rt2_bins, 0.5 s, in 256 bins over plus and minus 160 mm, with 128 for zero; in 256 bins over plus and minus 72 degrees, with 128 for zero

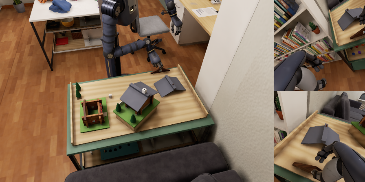R 415 -98 88, 32 25 -91, 62 -78 0, 24, tips 15 27 124, 23 66 125, 7 66 125, -10 40 66, -21 39 60. L 419 220 217, 0 0 -100, -86 51 0, 24, tips 15 -27 124, 24 -66 125, 6 -66 125, -10 -40 66, -21 -39 60. Base. Camera 761 -1305 1144, -28 61 -74, 91 42 -1

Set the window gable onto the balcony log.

0 128 129 104 128 129 128 204 128 131 128 128 125 128 128 124 128 128 128 128 128 128 128 128 128 128 128 128 128 191 128 128 128 128 128 128 128 128 128 128 128 128 128 128 128 128 128 128
